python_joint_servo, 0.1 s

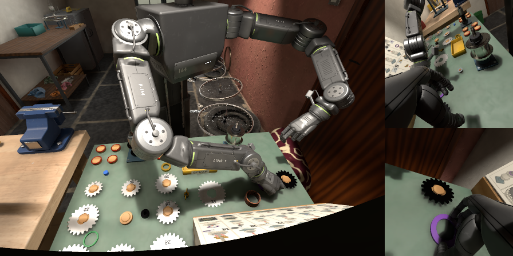R joints 57 21 -94 80 40 -35 53, 517 32 803, -11 18 -98, 86 50 0, 30, tips 12 10 92, 13 68 91, 6 37 58, -9 34 52, -17 33 47. L joints 84 49 -107 87 128 -61 -76, 469 185 931, -13 3 -99, 17 99 0, 43, tips 13 -12 105, 20 -67 106, 5 -67 106, -8 -34 56, -18 -33 50. Torso joints 789. Base. Camera 637 -395 1404, -60 44 -66, 59 80 0
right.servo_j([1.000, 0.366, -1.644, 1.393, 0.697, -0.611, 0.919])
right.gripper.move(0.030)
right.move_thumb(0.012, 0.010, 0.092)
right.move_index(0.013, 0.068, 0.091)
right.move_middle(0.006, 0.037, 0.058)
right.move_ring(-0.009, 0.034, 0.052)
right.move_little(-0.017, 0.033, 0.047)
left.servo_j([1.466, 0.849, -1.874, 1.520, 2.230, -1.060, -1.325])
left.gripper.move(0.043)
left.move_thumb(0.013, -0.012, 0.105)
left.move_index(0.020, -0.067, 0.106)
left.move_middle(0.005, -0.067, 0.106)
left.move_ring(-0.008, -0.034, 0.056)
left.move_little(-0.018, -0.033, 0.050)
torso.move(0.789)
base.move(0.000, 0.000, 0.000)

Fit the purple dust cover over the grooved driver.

right.servo_j([1.018, 0.391, -1.632, 1.464, 0.694, -0.657, 0.935])
right.gripper.move(0.015)
right.move_thumb(0.012, 0.014, 0.091)
right.move_index(0.013, 0.064, 0.091)
right.move_middle(0.005, 0.037, 0.056)
right.move_ring(-0.009, 0.034, 0.051)
right.move_little(-0.018, 0.033, 0.045)
left.servo_j([1.466, 0.850, -1.874, 1.521, 2.229, -1.060, -1.325])
left.move_ring(-0.008, -0.033, 0.056)
